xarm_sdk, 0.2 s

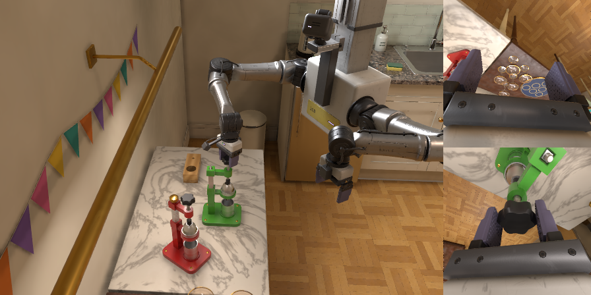R 513 -24 1091, 2 -1 -100, 21 -98 2, 50. L 375 410 1227, 0 0 -100, 0 100 0, 94. Base. Camera 1107 1126 2057, -36 -74 -57, -90 44 0
right.set_servo_cartesian([513.2, -23.8, 1091.2, 179.0, -1.2, 12.1])
right.set_gripper_position(452)
left.set_servo_cartesian([375.3, 410.2, 1227.2, 180.0, 0.0, -179.9])
left.set_gripper_position(850)
base.move(0.0, 0.0, 0.0)

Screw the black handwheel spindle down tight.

right.set_servo_cartesian([514.0, -24.2, 1090.3, 179.5, -1.9, -16.3])
right.set_gripper_position(418)
left.set_servo_cartesian([375.5, 410.0, 1227.3, 180.0, 0.0, -179.9])
base.move(-0.1, -0.2, 0.0)
